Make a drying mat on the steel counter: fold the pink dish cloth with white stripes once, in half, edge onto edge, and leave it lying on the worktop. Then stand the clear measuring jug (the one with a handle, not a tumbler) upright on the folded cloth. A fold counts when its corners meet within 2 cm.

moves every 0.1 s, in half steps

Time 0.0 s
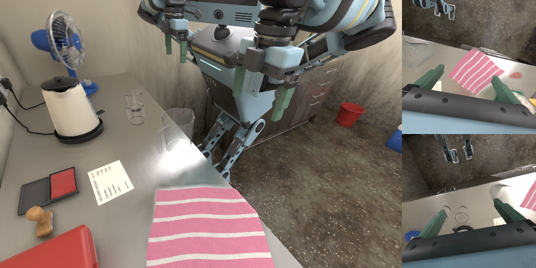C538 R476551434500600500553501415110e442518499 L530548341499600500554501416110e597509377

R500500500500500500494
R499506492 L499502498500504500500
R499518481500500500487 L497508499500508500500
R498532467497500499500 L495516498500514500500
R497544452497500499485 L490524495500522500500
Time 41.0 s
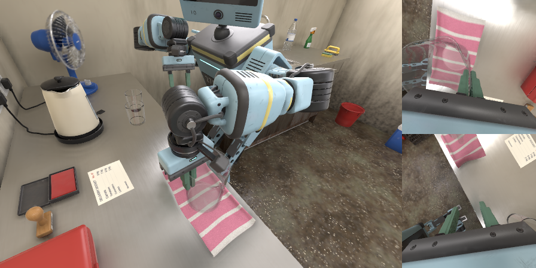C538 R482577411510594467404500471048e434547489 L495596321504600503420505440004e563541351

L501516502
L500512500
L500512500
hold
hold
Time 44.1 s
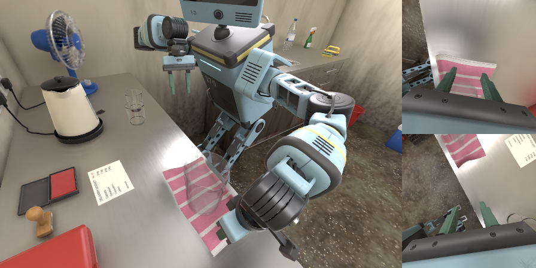C538 R482577411510594467404500471048e434547489 L522617305485596523416500446056e581557349

L499526503
L499520503
L498518501
L500516500
L500508500
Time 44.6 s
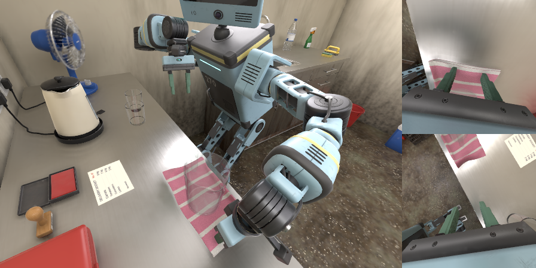C538 R482577411510594467404500471048e434547489 L522623305485596523416500446056e581558349

hold
hold
hold
hold
L507506491
L512506481
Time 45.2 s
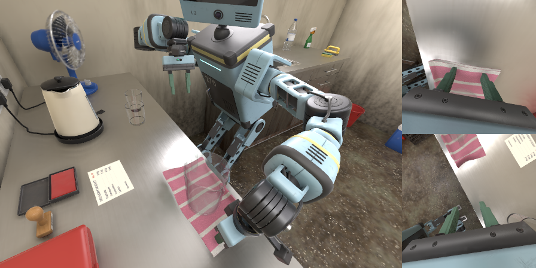C538 R482577411510594467404500471048e434547489 L522623305485596523416500446056e581558349

L517506477
L519506476
L517506477
L515506477
L510506486
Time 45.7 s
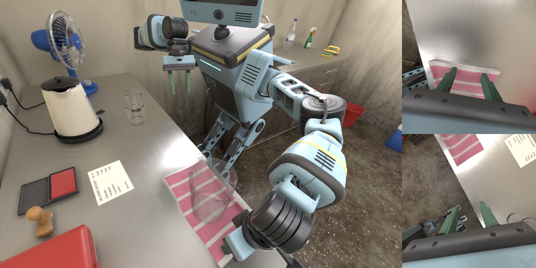C538 R482577411510594467404500471048e434547489 L526623299485596523416500446056e578558348

hold
L504506499
hold
hold
hold
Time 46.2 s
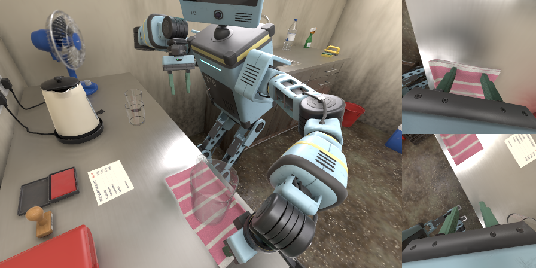C538 R482577411510594467404500471048e434547489 L526623298485596523416500446056e577558348

L505484496
L510460492
L519432489
L532416488
L545410488
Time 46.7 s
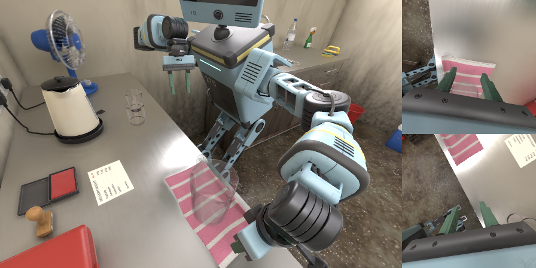C538 R482577411510594467404500471048e434547489 L530609296485596523416500446056e579554349

L554412484
L554418484
L547426489
L536444493
L524464495502500499500
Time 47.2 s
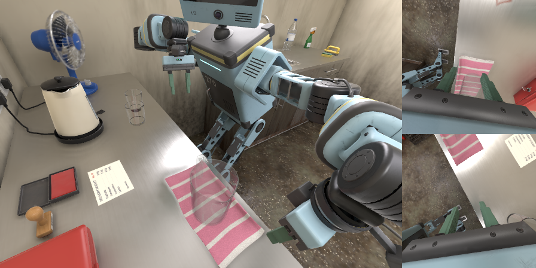C538 R482577411510594467404500471048e434547489 L543588292485596523416500446056e580548350

L511484496
hold
L500500500
hold
hold
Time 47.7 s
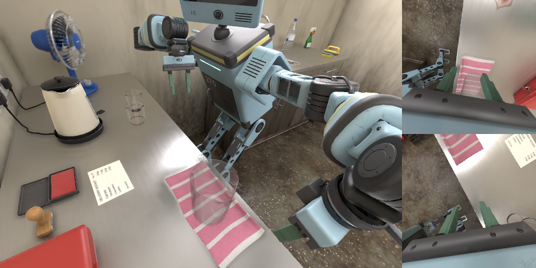C538 R482577411510594467404500471048e434547489 L545586292485596524416500446056e579547350

hold
hold
hold
hold
hold
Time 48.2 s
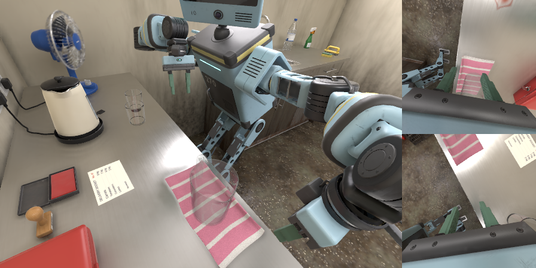C538 R482577411510594467404500471048e434547489 L545586292485596524416500446056e579547350

hold
hold
hold
hold
hold
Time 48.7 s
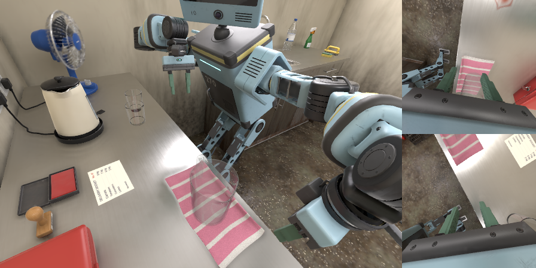C538 R482577411510594467404500471048e434547489 L545586292485596524416500446056e579547350

done
